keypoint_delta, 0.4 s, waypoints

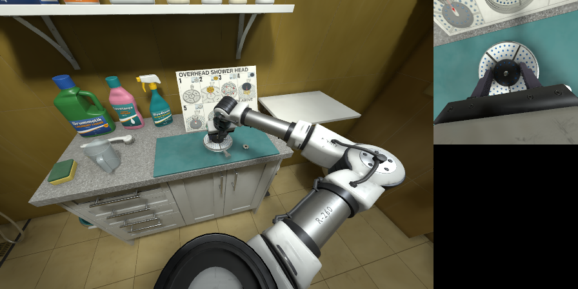R 4 445 515, -12 89 43, 97 1 25, 59. Camera 500, 0 70 72, 100 0 0

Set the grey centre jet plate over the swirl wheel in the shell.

R500498500490500498510500502
